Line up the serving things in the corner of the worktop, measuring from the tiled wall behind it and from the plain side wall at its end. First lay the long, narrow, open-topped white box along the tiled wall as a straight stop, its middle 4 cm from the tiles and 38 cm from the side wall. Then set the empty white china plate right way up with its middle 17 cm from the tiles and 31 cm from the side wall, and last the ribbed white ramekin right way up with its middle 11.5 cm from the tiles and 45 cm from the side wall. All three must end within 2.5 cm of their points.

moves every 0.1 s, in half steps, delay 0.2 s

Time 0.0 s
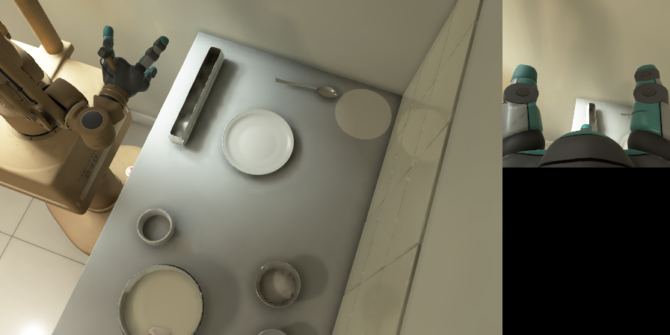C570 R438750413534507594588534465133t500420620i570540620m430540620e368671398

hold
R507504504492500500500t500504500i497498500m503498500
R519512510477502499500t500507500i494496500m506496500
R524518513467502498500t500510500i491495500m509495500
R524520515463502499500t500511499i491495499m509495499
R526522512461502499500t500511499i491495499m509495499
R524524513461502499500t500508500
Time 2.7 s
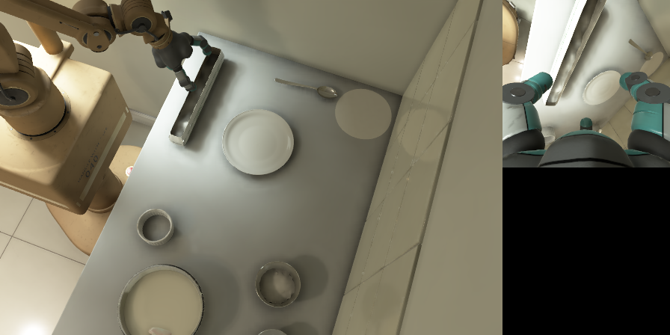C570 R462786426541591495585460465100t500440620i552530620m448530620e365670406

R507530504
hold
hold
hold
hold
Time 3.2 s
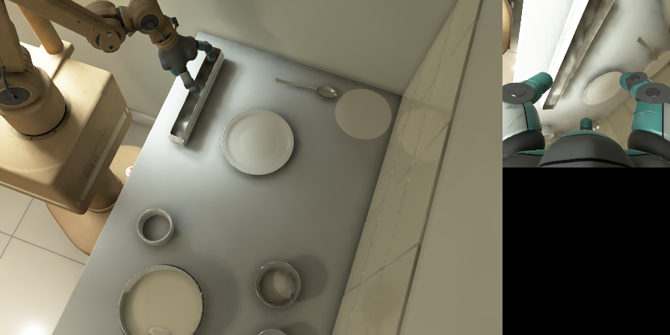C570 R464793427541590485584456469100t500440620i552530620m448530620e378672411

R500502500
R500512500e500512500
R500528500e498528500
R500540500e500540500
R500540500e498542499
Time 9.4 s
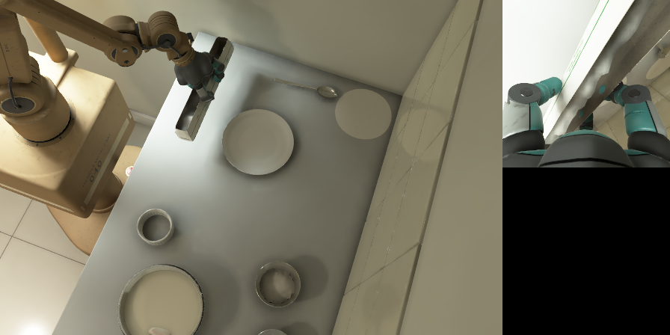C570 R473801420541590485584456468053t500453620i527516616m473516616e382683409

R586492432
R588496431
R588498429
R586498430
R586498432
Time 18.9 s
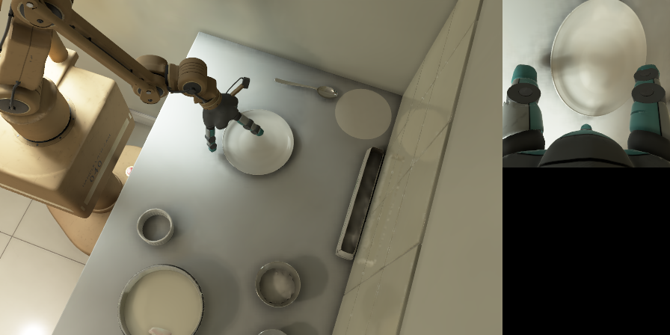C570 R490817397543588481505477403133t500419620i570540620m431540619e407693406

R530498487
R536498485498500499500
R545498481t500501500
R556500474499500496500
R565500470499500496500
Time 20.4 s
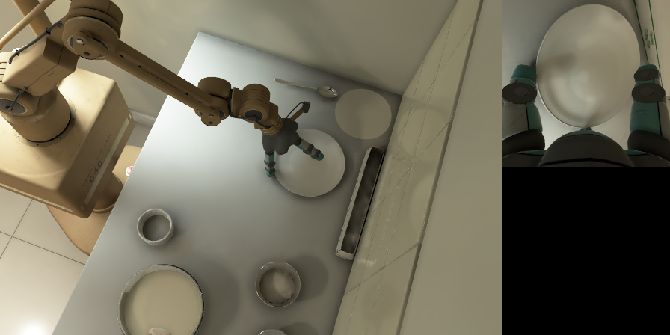C570 R530819379547586479504474404133t500420619i570540620m429541619e425708398

R513498495500500498500
R504498499
Rt500501501
Rt500500501
R498498500t500502500i498499500m502499500
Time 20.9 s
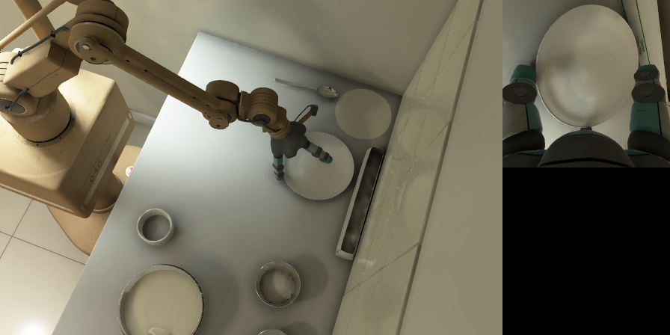C570 R535819377548585478504473404133t500419619i570540620m430540620e427710397

R487486505t500506500i495497500m504497500
R474466510t500509500i493496500m506497500
R464440513t500510499i492495499m498501499
R459422510499498502500t500506502i492495503m509495503
R443422495495494505500t500499499i501501499m500500499
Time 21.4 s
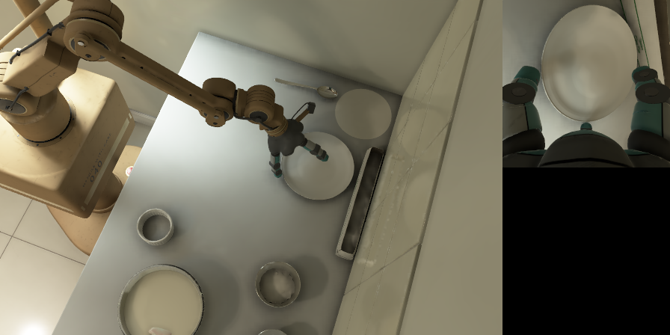C570 R533817378549585478504473404132t500423620i566538620m434538620e424707398

R427436479494488508500t500501499i500500499m503498499
R415460463492486510500i500500498m500500498
R410482452491486513500t500502500m502499499
R409492446491486513500t500503501i497498501m503498501
R409494446491486513500t500510501i488493501m512493502
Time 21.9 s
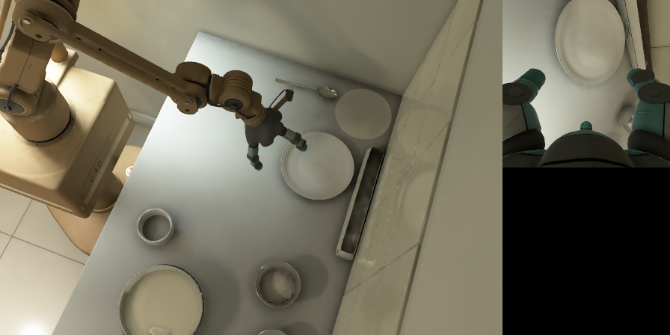C570 R516799375546586478512470405120t500431619i560535620m438536620e406693398

R407496446491486513500t500500499i500500499m502499500
R406496444491486513500t500498499i502501499
R408496444493486512500
R408496444493486512500
R409496446491486513500t500499500
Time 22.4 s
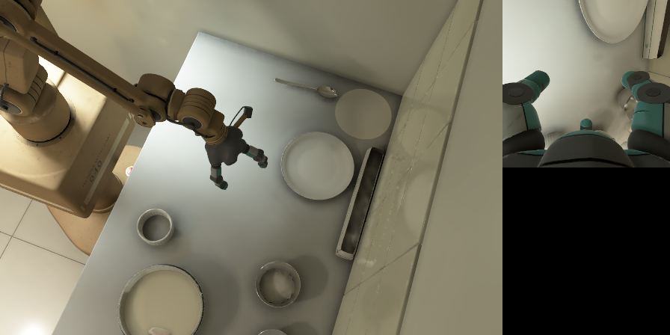C570 R491797361539589477528464411110t500434620i556532620m443533621e391686395

R407496446491486513500
R407500446490486511500
R408506444490486511500
R411512445491486513500
R411520447491488513500
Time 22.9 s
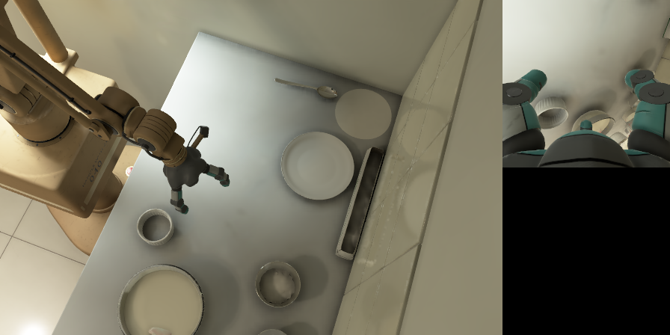C570 R467796347534591475544462419115t500432619i559534620m441534620e378682395

R414524449491488513500
R421528453491488513500
R442524463492490510500
R461518474496494507500
R481510488
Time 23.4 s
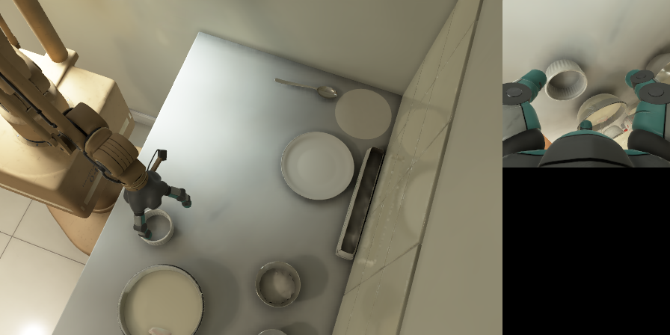C570 R444801333528592472558461428115t500432619i559534620m441534620e373682394

R493504496
hold
hold
R504520499
R505540497
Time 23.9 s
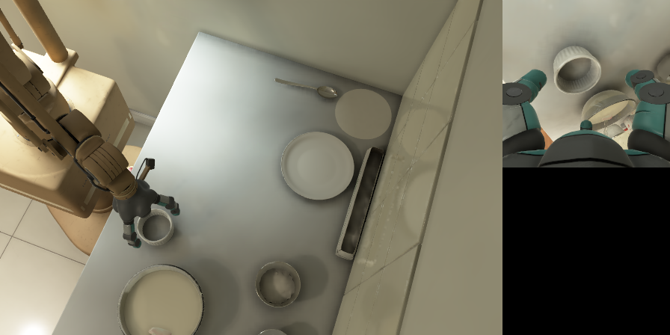C570 R438804330526592471561461431115t500432619i559534620m441534620e373682392

R505550497
R501550498500498500500
R500542500
R500532500
R500518502
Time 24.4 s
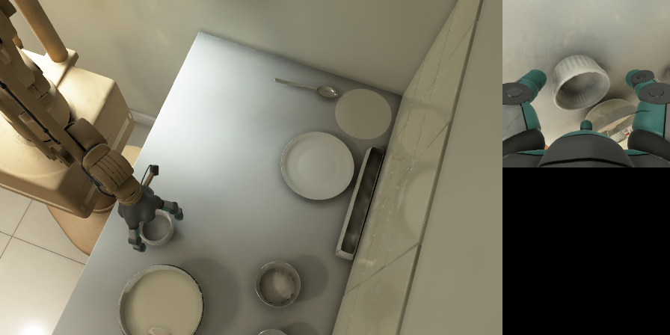C570 R439815329526592471561460432115t500432619i559534620m441534620e383686383

hold
hold
hold
R500502498t500503500i498499500m501500500
Rt500506500i495497500m504498500
R500504500t500509500i492496500m507496499
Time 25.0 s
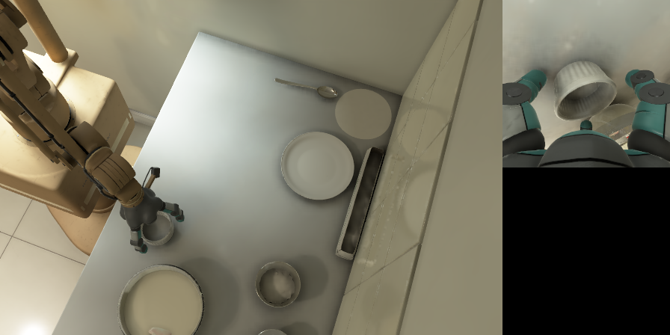C570 R439818330526592471561461431115t500432619i559534620m441534620e388688379

R500504500t500511500i491495500m509495500
R500504500t500512500i490494500m510494500
R500504500t500512500i489494500m510494500
Rt500512500i489494500m510494500
Rt500501500i499499500m501500500
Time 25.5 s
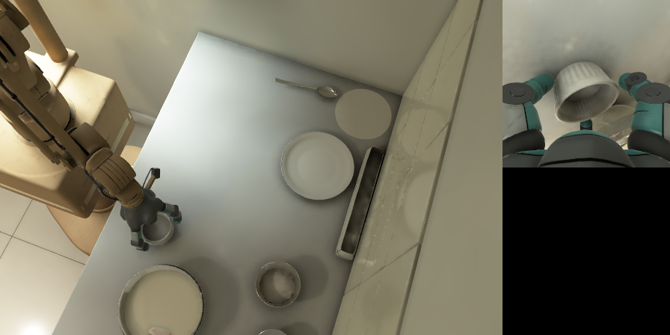C570 R439819329526592471561461431094t500444619i550529619m449529620e389689378

R500500500t500506499i491495499m509495499
Rt500513497i482490496m518490496
Rt500518496i476486493m523487494
hold
hold
R500488500i478487494
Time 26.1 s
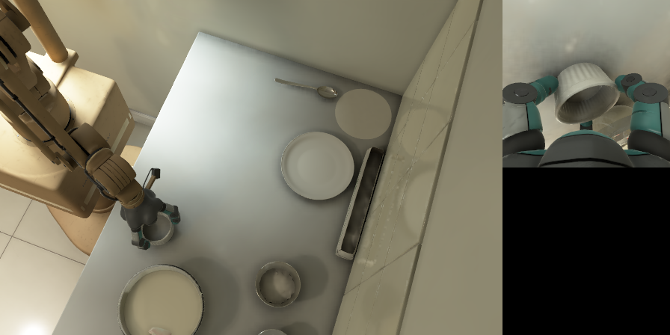C570 R439820329526592471561461431086t500448619i546527619m453527619e389689378

R500476500
R502460501
R507448502
R511450502
R510462500
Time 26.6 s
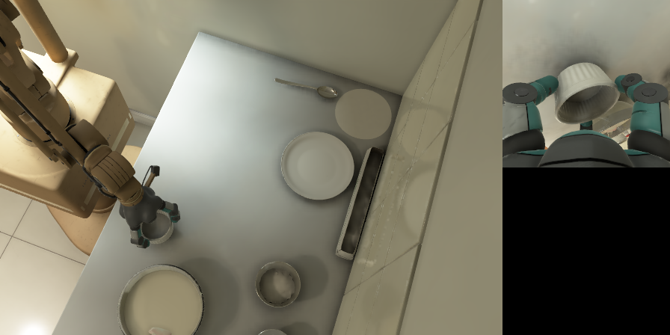C570 R440815329526592471561461431085t500448619i546527619m454527619e385686382

R508480498
hold
hold
hold
R519494502500498500500
R544488502500494500500
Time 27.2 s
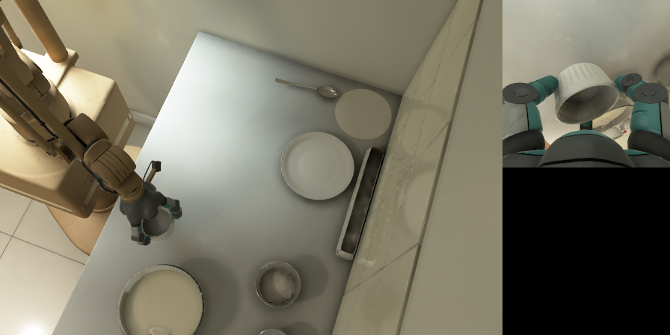C570 R442807329526592471561461431085t500448619i546527619m454527619e378683388

R571484503500488500500
R587484504500484500500
R599488503500484498500
R604492504500484498500
R606494503500482498500
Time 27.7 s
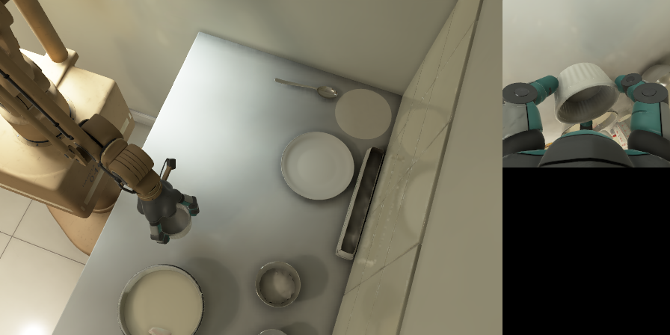C570 R455804330528592473567461436085t500448619i546527619m454527619e382685387

R606498503500482500500
R606500503500482500500
R606500503500482498500
R606500503500482498500
R606500503500482498500
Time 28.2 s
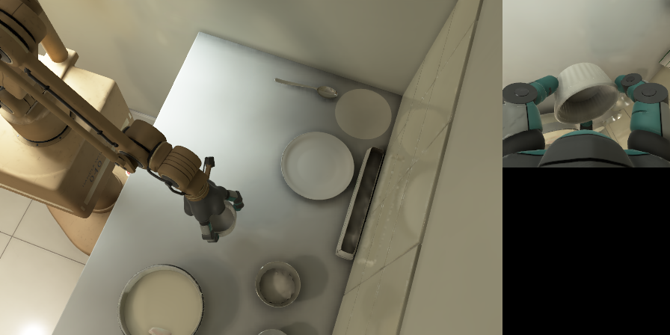C570 R481804331531592477575461446085t500448619i546527619m454527619e396690383

R608500503500482498500
R606500503500482498500
R606500503500482500500
R606500503502484500500
R606502503501490498500
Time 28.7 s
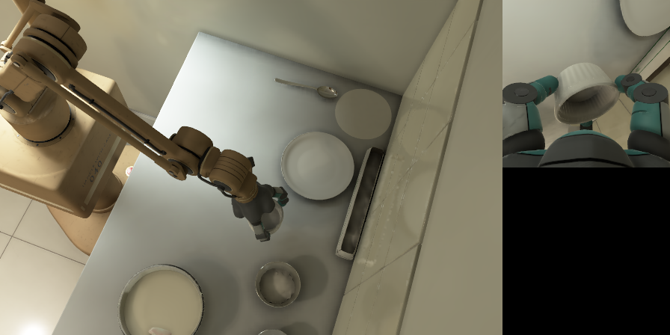C570 R509804332535592482582461459085t500448619i546527619m454527619e412700380

R601510502
R591528503500498498500
R577544504
R548550503
R519546502
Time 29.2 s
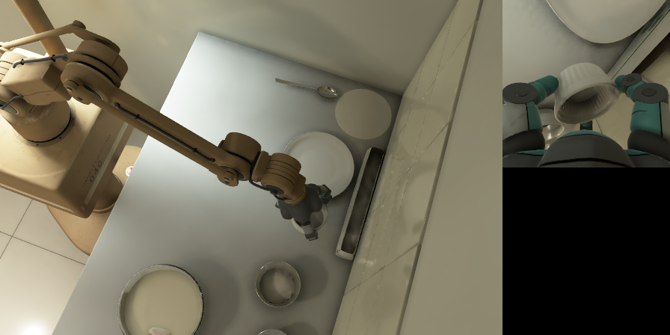C570 R539808333536592486586461467085t500448619i546527619m454527619e428717377

R504538501
R502528501
hold
R498502500
hold
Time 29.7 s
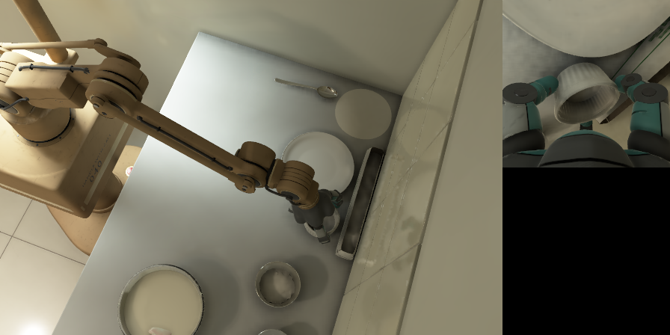C570 R546819333537592486586461467085t500448619i546527619m454527619e434727376

hold
Rt500513498i483490497m517490497
R500496500t500504500i494496500m506497500
Rt500499500i500500501m500500501
R500494500i501500500m499500500
Rt500499500
R498492500m500500499
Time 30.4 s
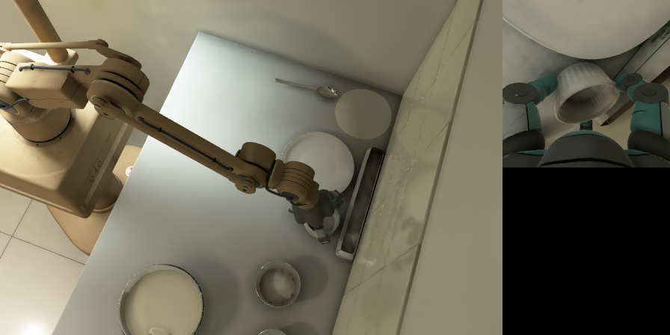C570 R546819333537592486586461467088t500447619i548527620m452528620e435728376

R496478501t500497500i502501500m498501500
R492458502t500492500i505503500m494503500
R487436505t500489500i508505500m492505500
R481422507t500492500m494504500
R461418516497500497500
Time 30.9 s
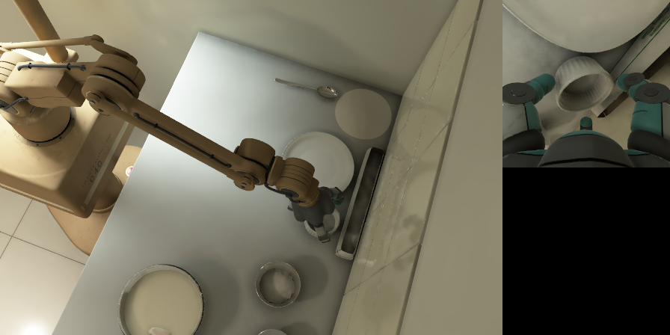C570 R545813334537592486586461467096t500442620i550529620m449529620e433725376

R440424523496500493500i502501500
R425432529496500491500
R419442530498500490500
R419448530498500490500
R425454529496500493500
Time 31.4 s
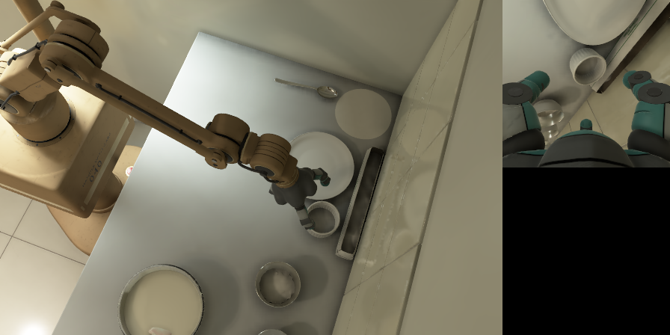C570 R534795338541590484584456468108t500436620i556532620m444532620e419706382

R442464522497500495500
R461476516499500496500
R481488507
hold
hold
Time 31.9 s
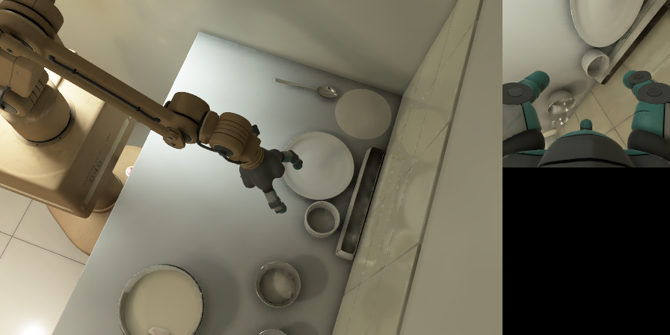C570 R516784345547587482581450469108t500436619i556532620m444532620e401692388

hold
hold
hold
hold
hold
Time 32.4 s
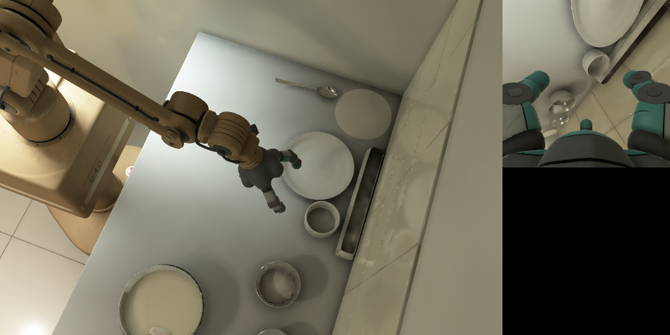C570 R516784345547587482581450469108t500436619i556532620m444532620e401691389

hold
hold
hold
hold
hold
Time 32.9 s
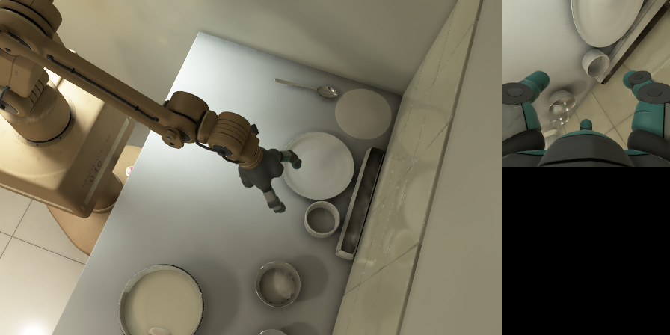C570 R516784345547587482581450469108t500436619i556532620m444532620e401691389

done
